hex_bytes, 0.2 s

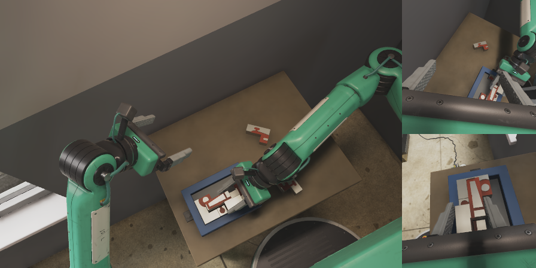R -20 893 168, -66 68 -31, -43 0 90, 50. L -143 640 264, 49 70 51, 72 1 -70, 110. Camera 981, -10 92 38, 99 10 0

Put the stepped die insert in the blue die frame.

7DD80081A80F8047FAA88800800800800800800004
